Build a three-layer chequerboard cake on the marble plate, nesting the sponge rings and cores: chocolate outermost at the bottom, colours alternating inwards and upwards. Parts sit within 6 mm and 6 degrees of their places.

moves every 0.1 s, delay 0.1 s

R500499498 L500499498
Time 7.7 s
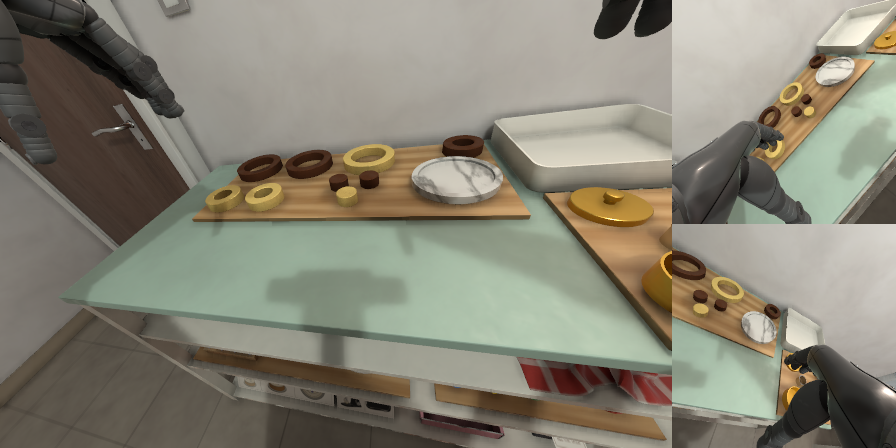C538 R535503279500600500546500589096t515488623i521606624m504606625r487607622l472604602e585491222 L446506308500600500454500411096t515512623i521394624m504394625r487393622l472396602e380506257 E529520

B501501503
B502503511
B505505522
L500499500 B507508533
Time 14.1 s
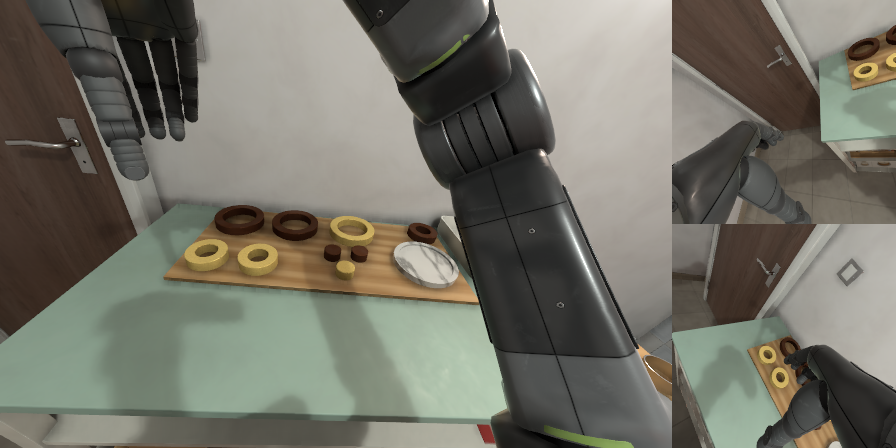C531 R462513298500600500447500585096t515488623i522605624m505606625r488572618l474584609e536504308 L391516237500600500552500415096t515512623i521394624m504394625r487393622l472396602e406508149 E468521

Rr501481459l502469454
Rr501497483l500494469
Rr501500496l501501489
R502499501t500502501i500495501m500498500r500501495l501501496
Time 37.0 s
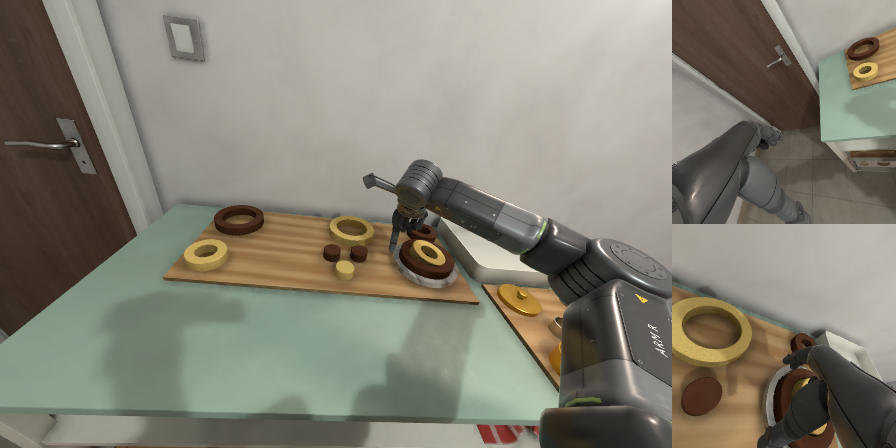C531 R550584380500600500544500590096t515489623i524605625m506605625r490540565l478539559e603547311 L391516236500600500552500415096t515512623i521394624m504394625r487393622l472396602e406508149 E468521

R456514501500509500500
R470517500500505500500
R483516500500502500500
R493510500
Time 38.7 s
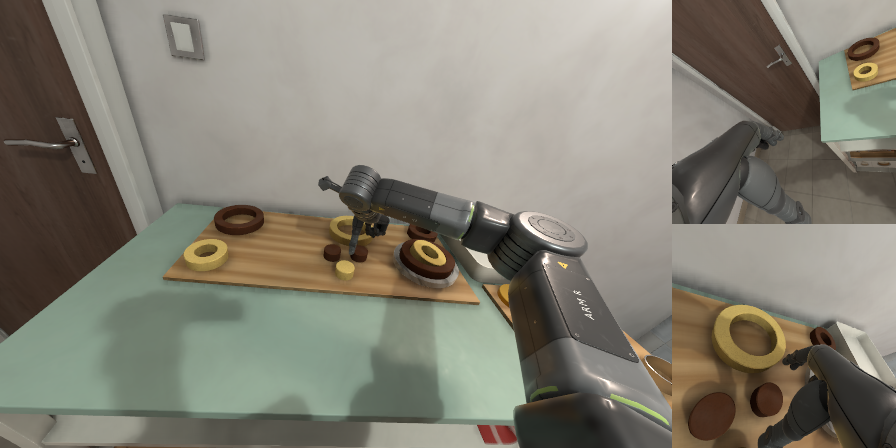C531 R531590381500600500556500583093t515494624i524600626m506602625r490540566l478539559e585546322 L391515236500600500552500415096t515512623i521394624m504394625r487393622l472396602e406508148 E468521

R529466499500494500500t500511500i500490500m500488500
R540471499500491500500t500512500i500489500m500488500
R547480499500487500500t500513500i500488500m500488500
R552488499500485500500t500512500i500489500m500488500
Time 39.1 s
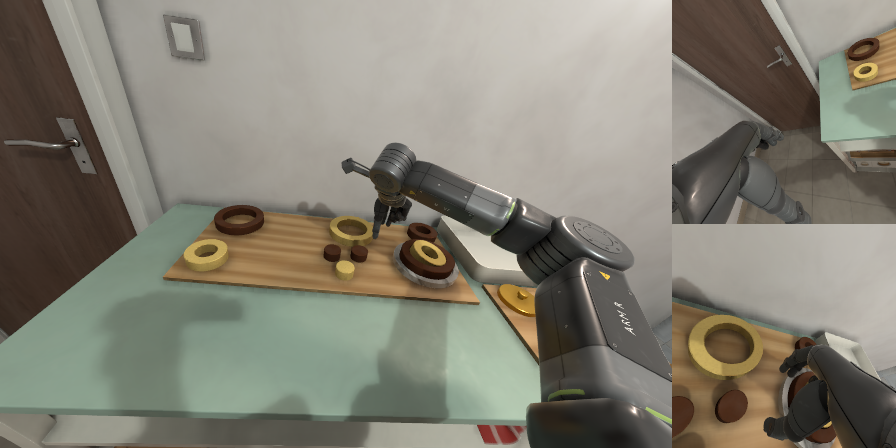C531 R544578381500600501547500588061t515510625i524585626m506586625r490540566l478539559e595544317 L391515236500600500552500415096t515512623i521394624m504394625r487393622l472396602e406508148 E468521

R553495499500485500500t500510500i500489500m500488500
R548504499500487500500t500509500i500488500m500488500
R542511499500489500500t500509500i500487500m500488500
R529515499500493500500t500510500i500489500m500488500
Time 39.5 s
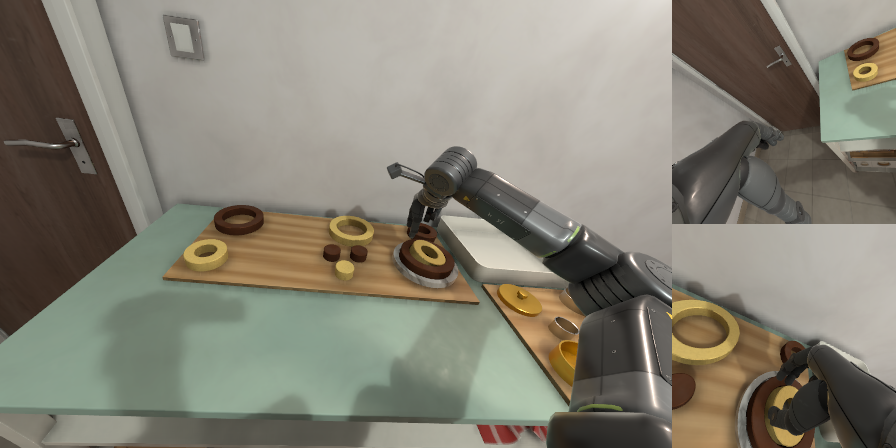C531 R565577381499600500528500596034t515523625i524570626m506571626r490540566l478539559e611550305 L391515236500600500552500415096t515512623i521394624m504394625r487393622l472396602e406508149 E468521

R516516499t500509500m500494500
R506510499t500504500m500495500
Rt500501499i500498499m500498499
Rt501505499i500496499m500495499r500500498l501500499
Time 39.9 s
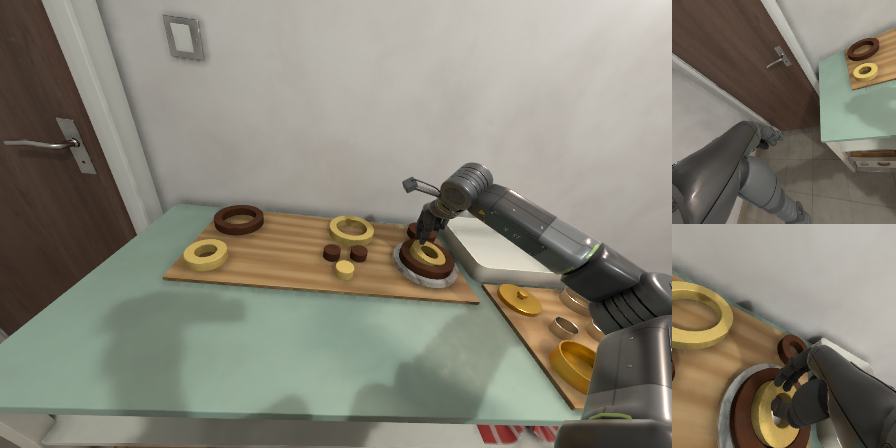C531 R571583381499600500524500597016t515531625i524561626m506562626r490540566l478539559e617553299 L391515236500600500552500415096t515512623i521394624m504394625r487393622l472396602e406508148 E468521

Rt500502500i500499500m500499500r499500500l500500501
R499499500i500501500
Rr500500501l500500501
R499499500t500499500i500501500
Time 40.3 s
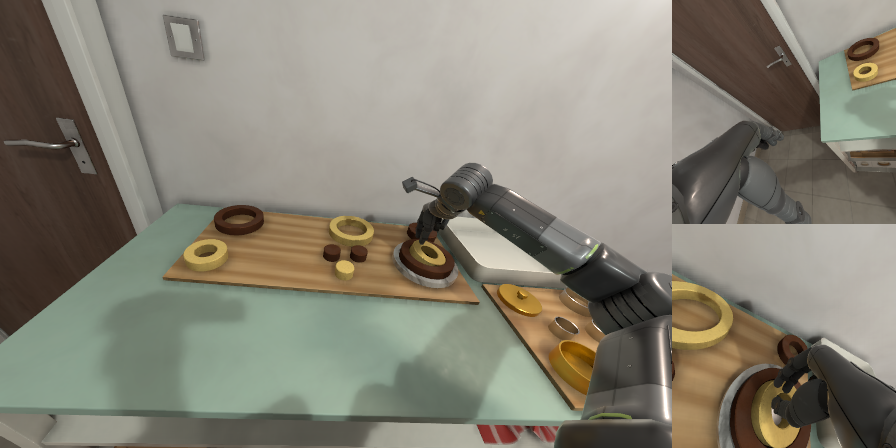C531 R571583381499600500524500597012t515533624i524560625m506560625r490540566l478539560e617553299 L391515236500600500552500415096t515512623i521394624m504394625r487393622l472396602e406508149 E468521

R499499500
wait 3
R500501500500499500500
R500504500
R500505500
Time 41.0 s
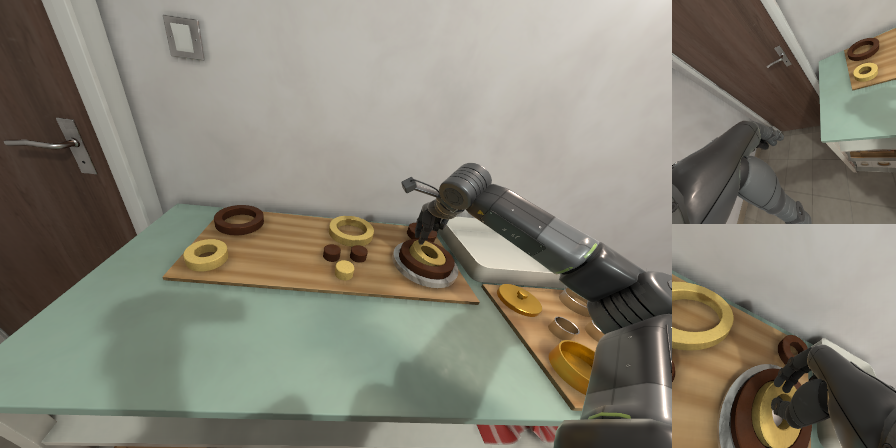C531 R571583381499600500523500597013t515533624i524561625m506561625r490540566l479539560e616553299 L391515236500600500552500415096t515512623i521394624m504394625r487393622l472396602e406508149 E468521

R500504500500500499500
R500504500
R499505501
R500505500500499500500
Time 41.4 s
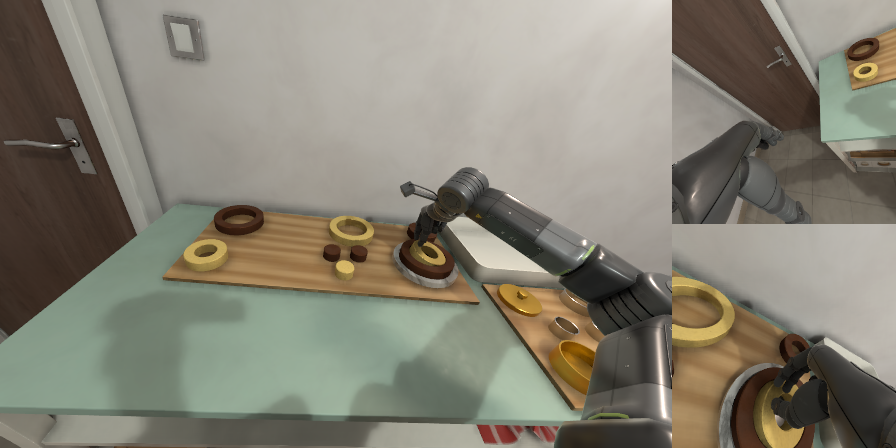C531 R571586382500600500523500597013t515533624i524561625m506561625r490540566l479539560e616554299 L391515236500600500552500415096t515512623i521394624m504394625r487393622l472396602e406508149 E468521

R500504500
R500504499
R500504499
R500504499
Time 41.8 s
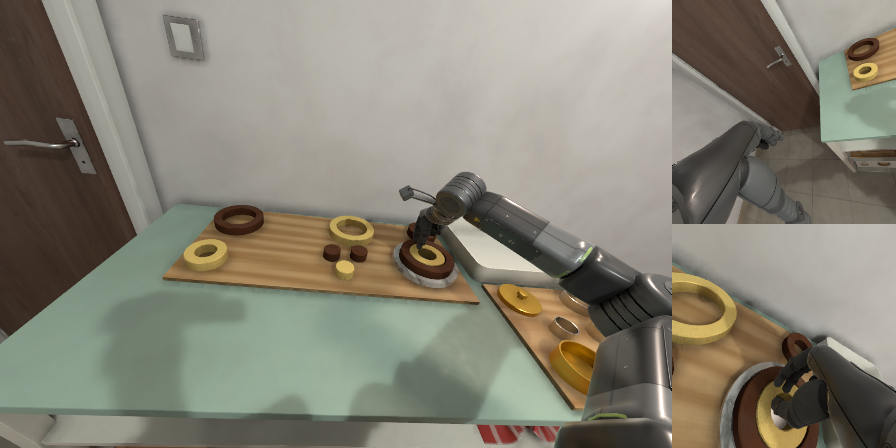C531 R571588382500600500522500598013t515533624i524561625m506561625r490540566l479539560e617554299 L391515236500600500552500415096t515512623i521394624m504394625r487393622l472396602e406508149 E468521

R499504500
R499505500
R500505499
R500503499
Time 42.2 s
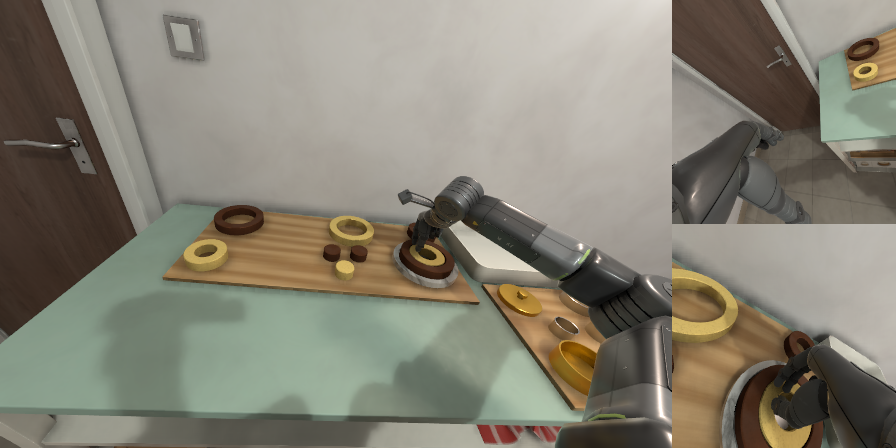C531 R571591382500600500522500598013t515533624i524561625m506561625r490540566l479539560e617554299 L391515236500600500552500415096t515512623i521394624m504394625r487393622l472396602e406508149 E468521

hold
hold
R500492499
R500485499
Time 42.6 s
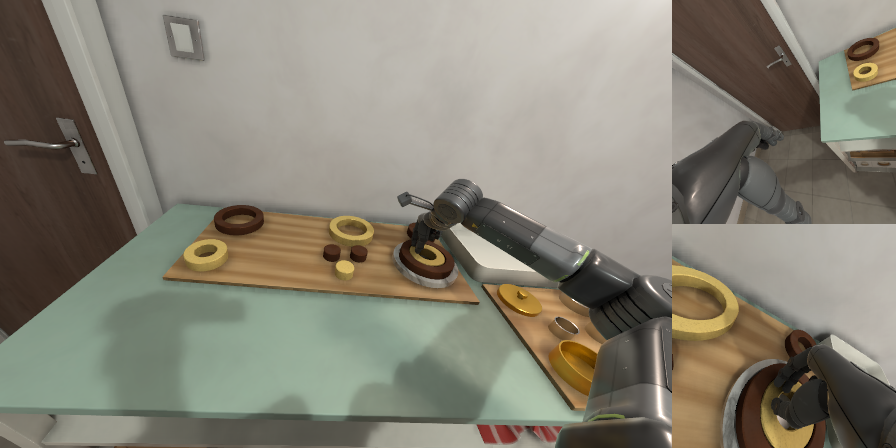C531 R571592382500600500522500598013t515533624i524561625m506561625r490540566l479539560e617554298 L391515236500600500552500415096t515512623i521394624m504394625r487393622l472396602e406508149 E468521

R499481500
R499482500
R500488499
hold
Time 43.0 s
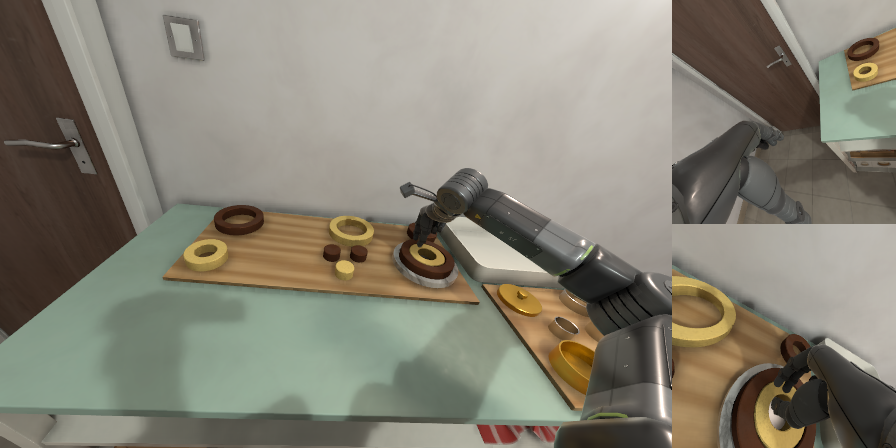C531 R571585382500600500522500598013t515533624i524561625m506561625r490540566l479539560e616554299 L391515236500600500552500415096t515512623i521394624m504394625r487393622l472396602e406508149 E468521

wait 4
R500499499
hold
hold
R495490499500501500500t500495500i500506500m500506500
R488482499500502500500t500489500i500511500m500511500
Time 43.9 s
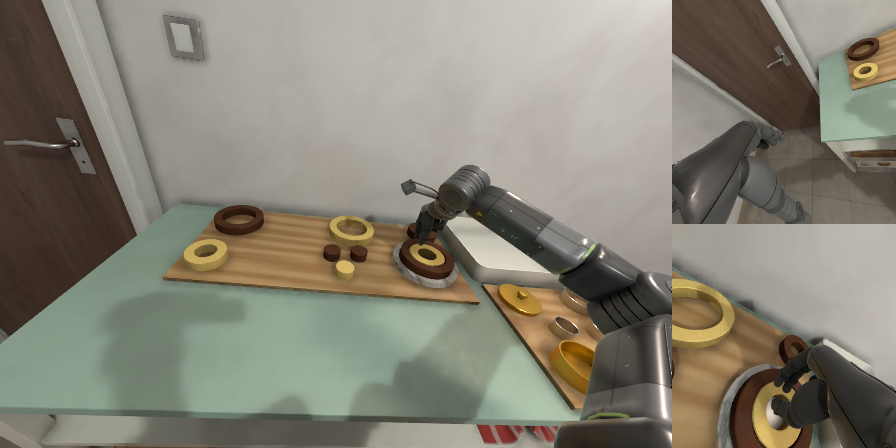C531 R571584382500600500522500598013t515533624i524561625m506561625r490540566l479539560e616554299 L391515236500600500552500415096t515512623i521394624m504394625r487393622l472396602e406508149 E468521

R473480499500506500500t500484500i500516500m500516500e485487517
R460484499500510500500t500482500i500517500m500517500e477482524
R451491499500513500500t500482500i500518500m500518500e468482529
R449499498500515499500t500483500i500517500m500517500e462485530
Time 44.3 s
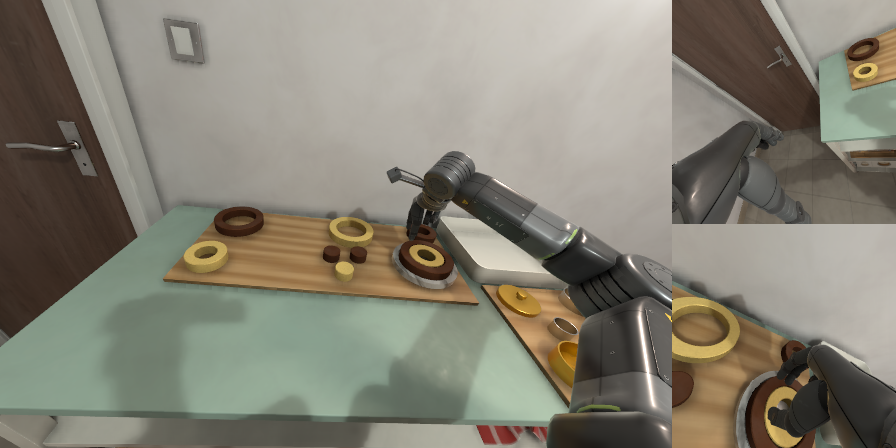C531 R560578382500600500530500595044t515518624i524577625m506577626r490540566l479539560e609550306 L391516237500600500552500415096t515512623i521394624m504394625r487393622l472396602e405508149 E468521

R448507499500516500500e458486529
R451514499500515500500
R459522498500511500500
R469527498500507500500
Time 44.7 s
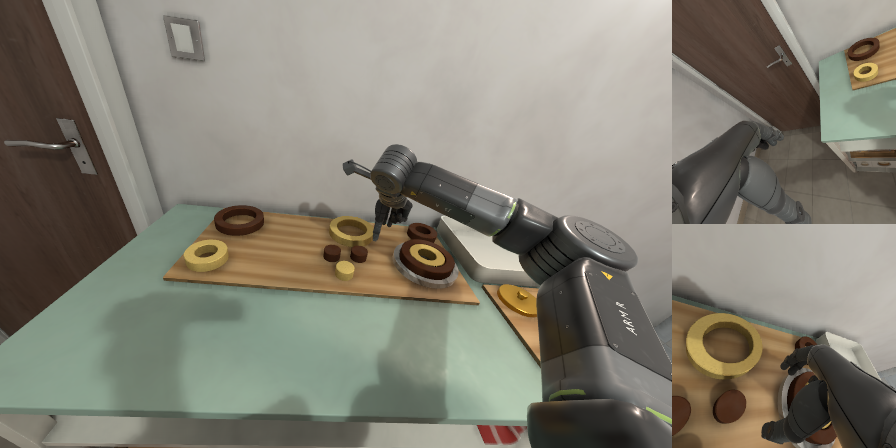C531 R539581381500600500551500586077t515501625i524593625m507593626r490540566l479539560e593543318 L391516237500600500552500415096t515512623i521394624m504394625r487393622l472396602e406508148 E468521

R482527499
R492521499
R498511499
hold
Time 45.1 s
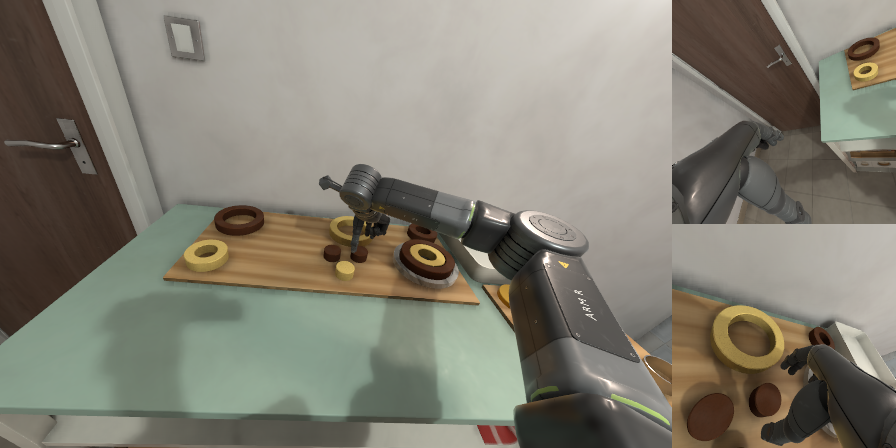C531 R530592381501600500557500582078t515501624i524593625m507593626r490540566l479539560e585546322 L391516237500600500552500415096t515512623i521394624m504394625r487393622l472396602e406508148 E468521

hold
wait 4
R501498499
hold
hold
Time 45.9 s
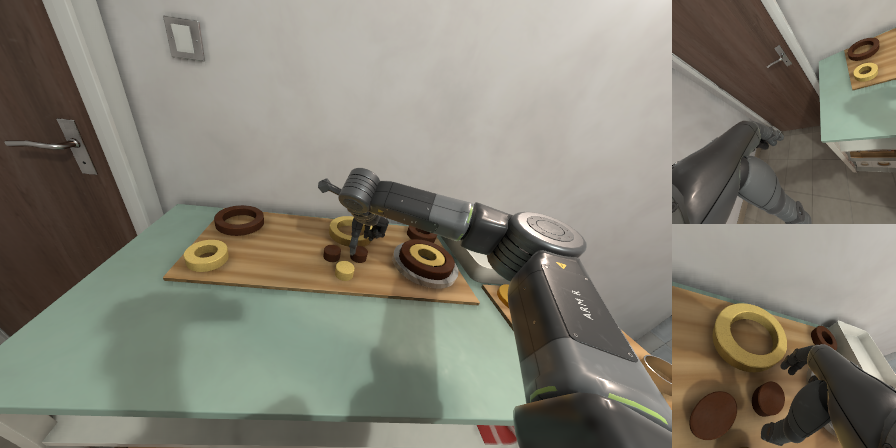C531 R530593381500600500556500583078t515501624i524593625m507593626r490540566l479539560e585546322 L391516237500600500552500415096t515512623i521394624m504394625r487393622l472396602e406508148 E468521

hold
R501507499501501500500t500505500i500494500m500495500
R501515499t500511500i500489500m500489500
R501517499t500511500i500488500m500488500
R501513499t500511500i500488500m500488500
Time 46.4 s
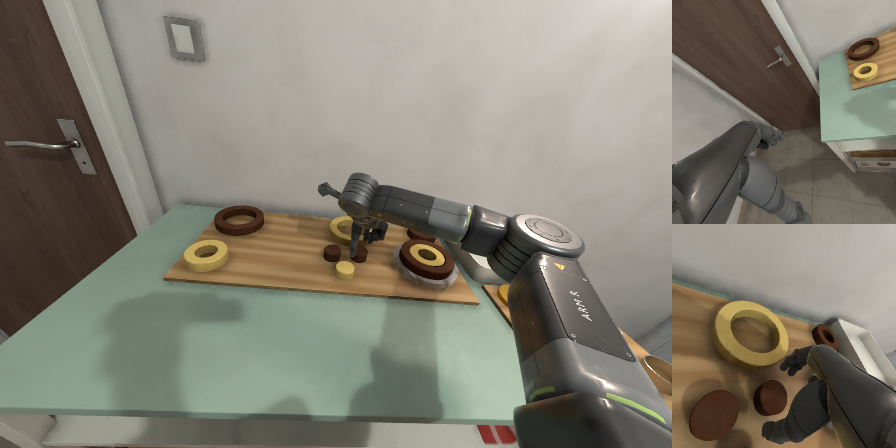C531 R530596381500600500557500582069t515505625i524588625m506589626r490540566l479539560e585547322 L391516237500600500552500415096t515512623i521394624m504394625r487393622l472396602e406508149 E468521

R501506499t500510500i500488500m500488500
R501501499t500510500i500495500m500494500
Ri500495500m500494500
Rt501501499i500498499m500499499r500500499l500500499
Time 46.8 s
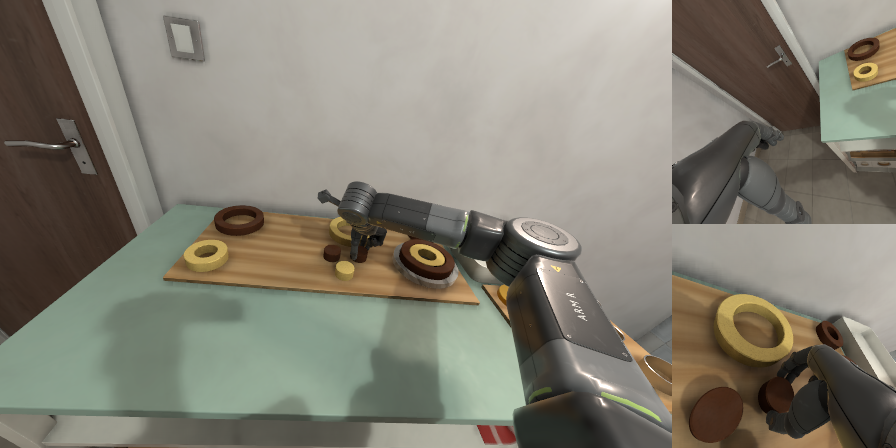C531 R530600381500600500557500582045t515516625i524575626m506575626r490540566l479539560e586549322 L391516237500600500552500415096t515512623i521394624m504394625r487393622l472396602e406508148 E468521

R501498500t501504499i499496499m500497498r500500497l500500497
R502489499l501500497
R506477499500499501500t500508499i499495500m500496499r500500497
R520470498500497501500r500500497l501501498
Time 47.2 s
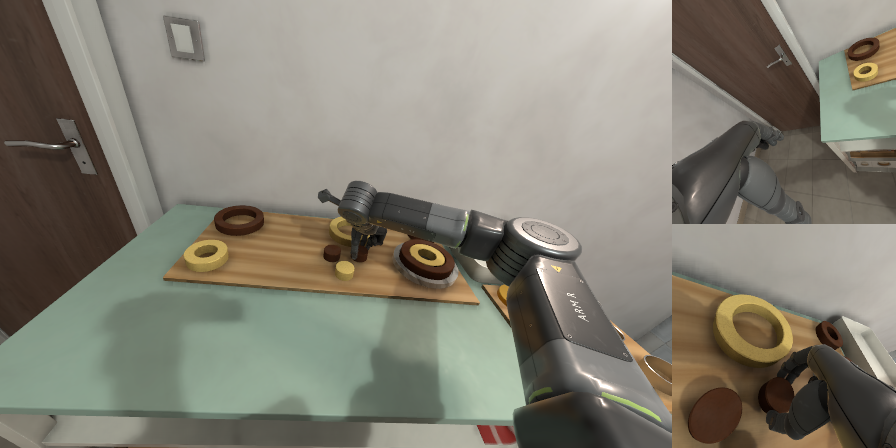C531 R531598381500600500557500582043t515516624i523574625m506574625r490540564l479539557e586548322 L391516237500600500552500415096t515512623i521394624m504394625r487393622l472396602e406508148 E468521

R535469498500494500500i500496500m500497500l500500498
R547475497500490500500r500500497l500500498
R552483497500487500500r500500497l500500498
R555489497500486500500
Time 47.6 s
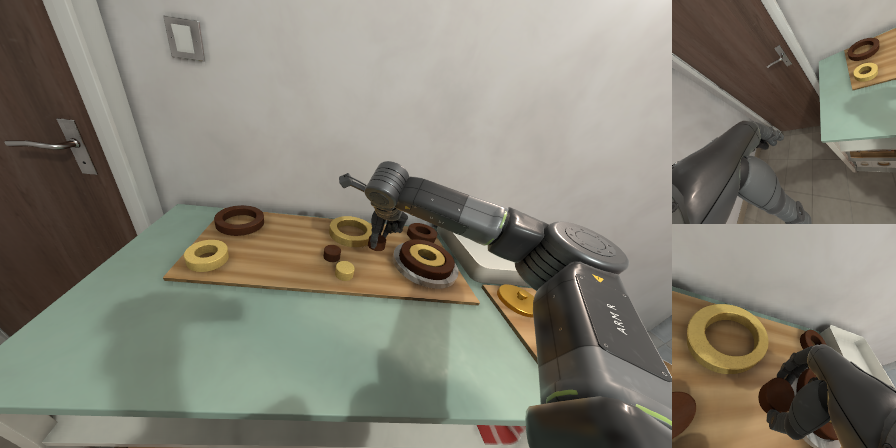C531 R544587380500600500549500587041t515517624i524573626m507573625r490540561l479540555e598547315 L391516236500600500552500415096t515512623i521394624m504394625r487393622l472396602e406508148 E468521

R556492497500486500500t500507499i500495499m500496499r499501498l500501498
R553497496500487500500
R548500497500489500500
R537504498500492500500r500501499l500501499
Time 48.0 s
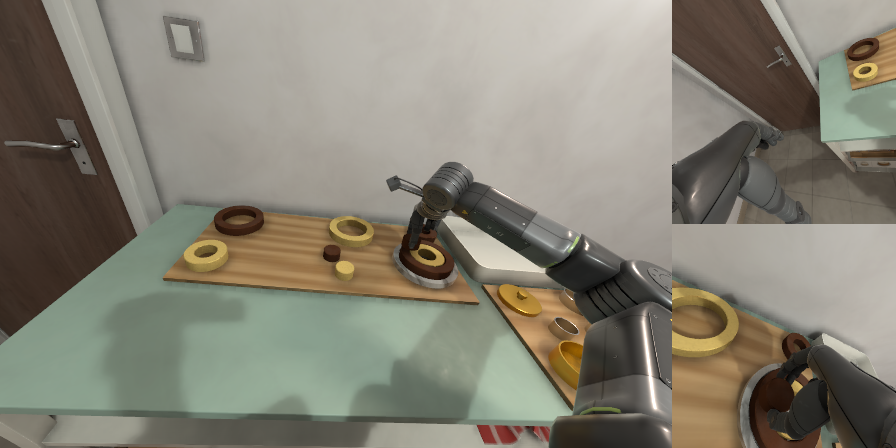C531 R567584379499600500531500595040t515518624i524572625m507572625r490541558l479541553e615552301 L391516237500600500552500415096t515512623i521394624m504394625r487393622l472396602e406508149 E468521

R526506498500496500500
R512505499
R503501499
R499499499500500499500
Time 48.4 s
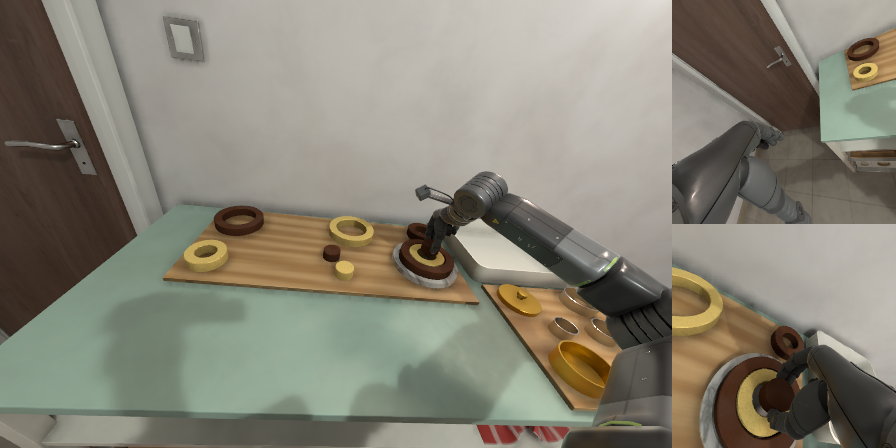C531 R579586379499600500523500597039t515518624i524572625m507572625r490542557l478542552e620556294 L391516237500600500552500415096t515512623i521394624m504394625r487393622l472396602e405508149 E468521

hold
R499500500
R498503500
R497506500
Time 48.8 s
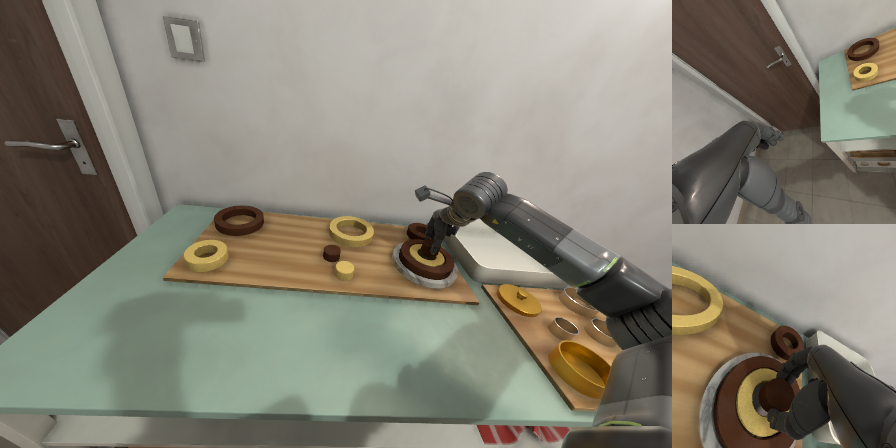C531 R579586379500600500523500597039t515518624i524572625m507572625r490542557l478542552e620556294 L391516237500600500552500415096t515512623i521394624m504394625r487393622l472396602e406508149 E468521

R498508499
R499510499
R500509499
R500507499t502507500m499497500r500501500
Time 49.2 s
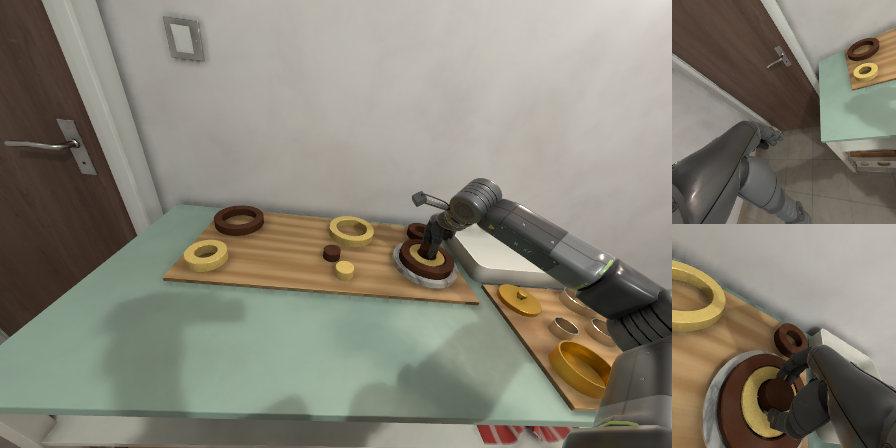C531 R578590379500600500523500597039t515518624i524572625m507572625r490542557l478542552e620556294 L391516237500600500552500415096t515512623i521394624m504394625r487393622l472396602e406508149 E468521

hold
R500500500
hold
hold
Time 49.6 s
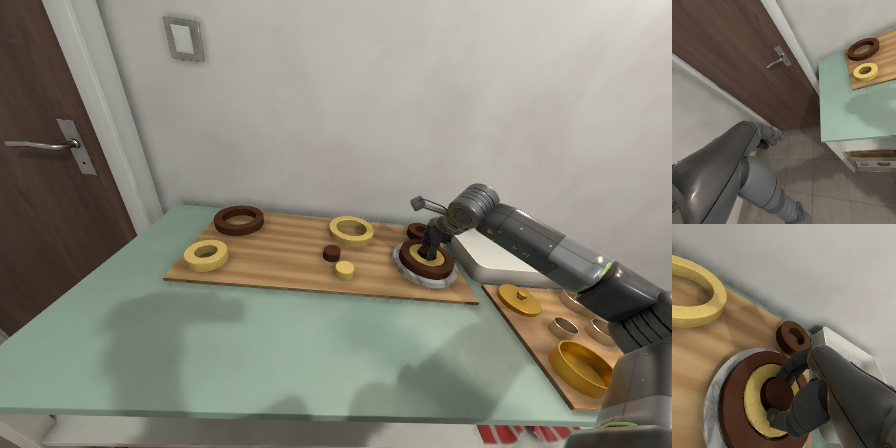C531 R578592379500600500523500597038t515519624i524572625m506571625r490542557l478542552e621556293 L391516237500600500552500415096t515512623i521394624m504394625r487393622l472396602e406508149 E468521

hold
Rt500506499i499496500
R499500499
hold
R499500500
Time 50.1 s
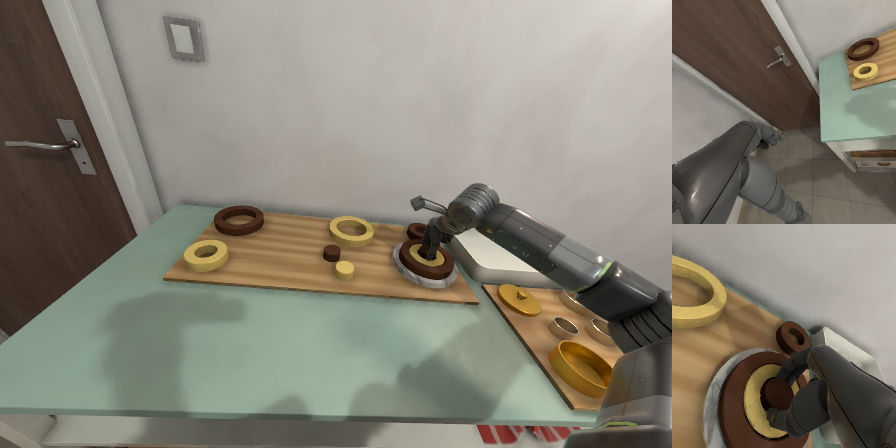C531 R578592379500600500523500597038t516519624i523572626m506571625r490543557l478542552e621556293 L391516237500600500552500415096t515512623i521394624m504394625r487393622l472396602e406508149 E468521

hold
hold
Rt499506499i500496499m501498500
Rt499503500i500498500m500499500
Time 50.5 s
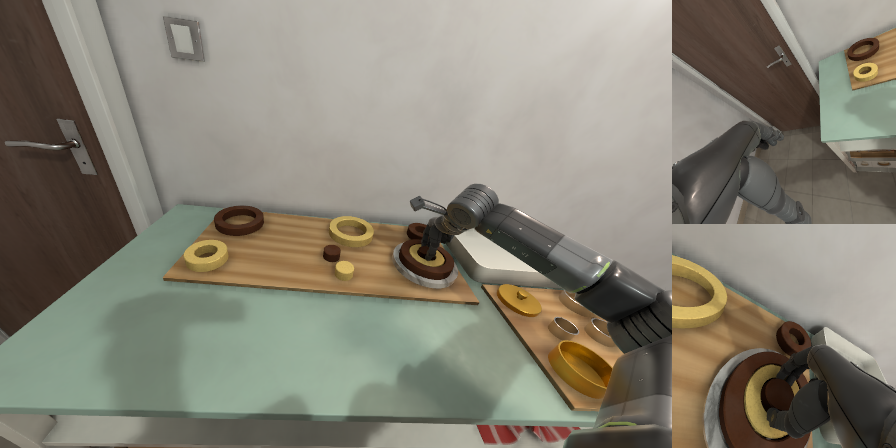C531 R578592379500600500523500597038t516519624i523571626m506571625r490543557l478542552e621556294 L391516237500600500552500415096t515512623i521394624m504394625r487393622l472396602e406508149 E468521

R499498499t501500500i499500500m499500500
Rt501499500i500501500m499501500
Rt501498500i500502500m500502500
Rt500498500i500503500m500503500
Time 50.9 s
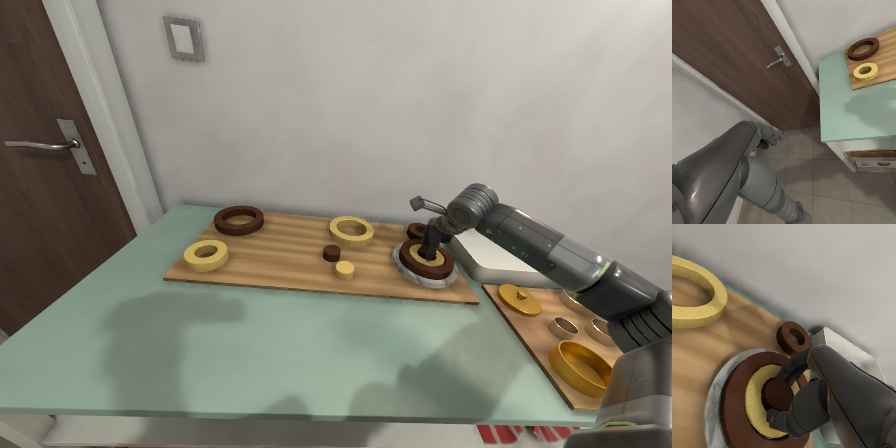C531 R578592379500600500523500597040t515517624i523572626m505572626r490543557l478542552e621556294 L391516237500600500552500415096t515512623i521394624m504394625r487393622l472396602e406508149 E468521

Rt500497500i500503500m500503500
Rt500493500i500511500m500509500r500498503l500499501
Rt500493500i500512500m501509500r500498504l500498505
R499494500500499500500t500496500i500508500m501508500r500499503l500499504
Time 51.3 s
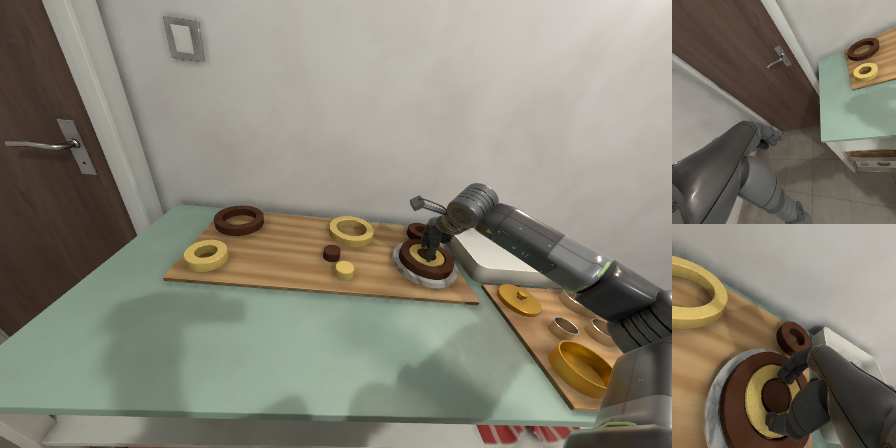C531 R578592379500600500523500597052t515512625i523579626m505578626r490541559l478541552e621556294 L391516237500600500552500415096t515512623i521394624m504394625r487393622l472396602e406508149 E468521

R498485500i500501500m501505500r500500502
R488478503501499500500m500502500r500500502l500500502
R473477508503497499500m500500499
R460482512506494499500m500499500r500500502
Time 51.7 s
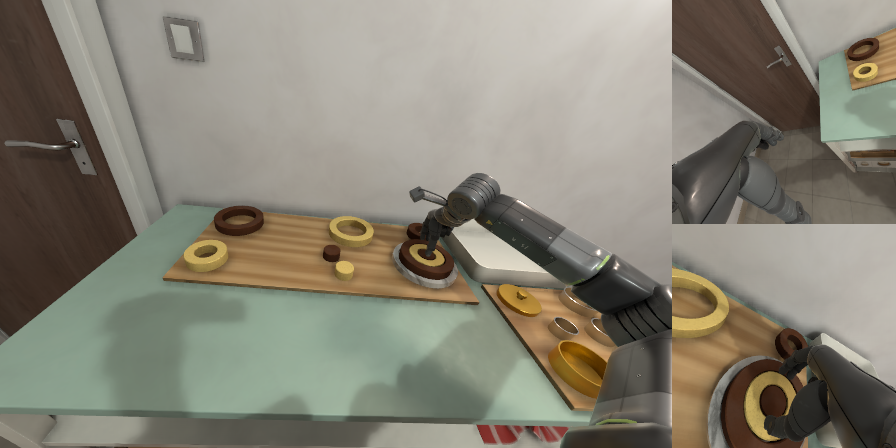C531 R574586380500600501522499598059t515510624i523583626m506584626r490541562l478540557e619555295 L391516237500600500552500415096t515512623i521394624m504394625r487393622l472396602e405508149 E468521

R453487513508492499500r500500502l501500502
R451493513509491499500r500500502e483490520
R450497514510490499500r500500502e482490519
R451501514511489499500l500499501e482492517
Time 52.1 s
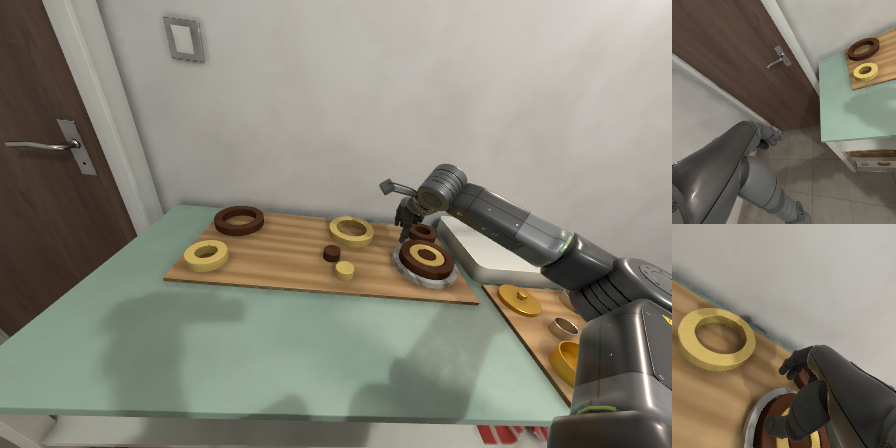C531 R557582386501599511511489599059t515510625i523583626m506583626r490541564l479540559e612552304 L391516237500600500552500415096t515512623i521394624m504394625r487393622l472396602e406508148 E468521

R452506514510490500500
R455509513509491501500
R459515511507493501500
R469518508505496500500
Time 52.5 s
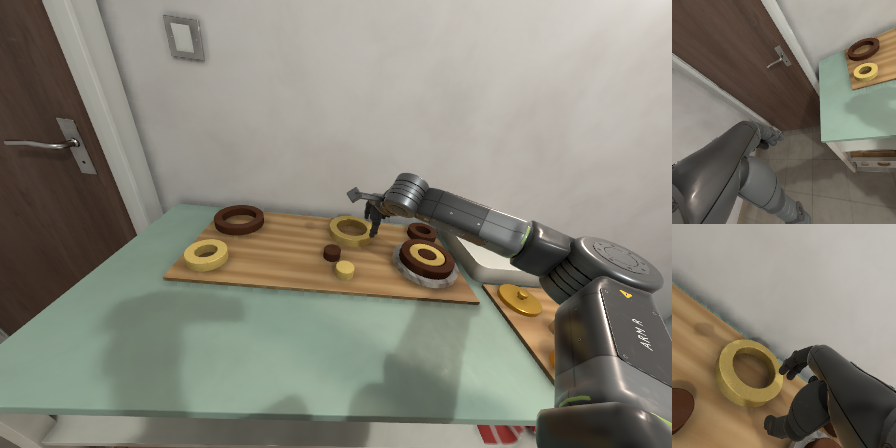C531 R534584393498597526496474596059t515510625i523583626m506583626r490541566l478539560e603549312 L391515236500600500552500415096t515512623i521394624m504394625r487393622l472396602e406508148 E468521

R481518505503498500500
R492513502
R498505500
hold
